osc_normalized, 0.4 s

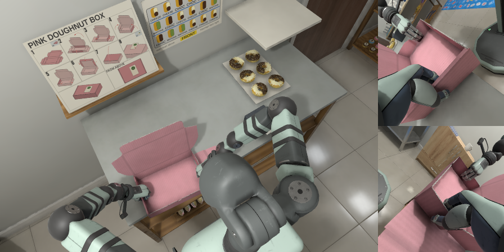R 378 -109 822, 0 0 -100, 13 99 0, 0, tips 13 33 105, 18 43 104, 4 43 106, -10 42 102. L 437 178 826, 1 14 -99, 6 99 14, 1, tips 12 -34 102, 17 -48 103, 4 -49 103, -10 -51 101. Base. Camera 28 95 1987, 46 -21 -86, -51 -86 -7

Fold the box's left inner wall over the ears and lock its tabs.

[-0.003, -0.001, 0.001, 0.000, 0.000, 0.000, 1.00, 0.000, 0.000, 0.000, 0.000, 0.000, 0.000, 0.000, 0.000, 0.000, 0.000, 0.000, 0.000, -0.003, -0.002, -0.067, 0.000, 0.000, 0.000, 0.99, 0.009, -0.037, -0.027, -0.001, 0.030, -0.011, 0.003, 0.020, -0.007, 0.000, 0.015, -0.006, 0.000, 0.000, 0.000]
